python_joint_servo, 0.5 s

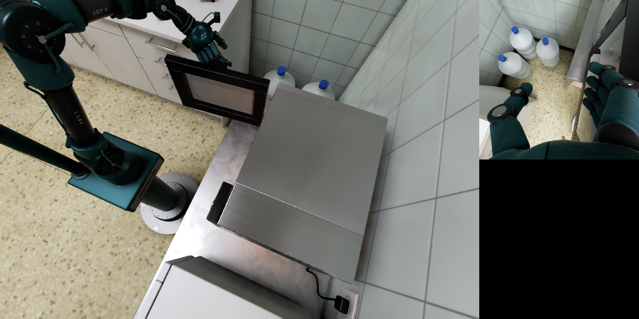R joints 11 12 103 42 33 116, 510 -296 1128, 22 -61 -76, -94 -34 0, 86, tips 0 -53 144, 35 50 147, 12 51 147, -12 51 147, -35 50 147. Camera -60 -609 1752, 32 14 -94, 39 -92 0
arm.servo_j([0.200, 0.211, 1.795, 0.726, 0.584, 2.020])
arm.gripper.move(0.086)
arm.move_thumb(0.000, -0.053, 0.144)
arm.move_index(0.035, 0.050, 0.147)
arm.move_middle(0.012, 0.051, 0.147)
arm.move_ring(-0.012, 0.051, 0.147)
arm.move_little(-0.035, 0.050, 0.147)

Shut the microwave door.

arm.servo_j([0.134, 0.026, 2.133, 0.852, 0.419, 2.163])
arm.gripper.move(0.060)
arm.move_thumb(0.000, -0.040, 0.145)
arm.move_index(0.035, 0.036, 0.147)
arm.move_middle(0.012, 0.036, 0.147)
arm.move_ring(-0.012, 0.036, 0.147)
arm.move_little(-0.035, 0.036, 0.147)
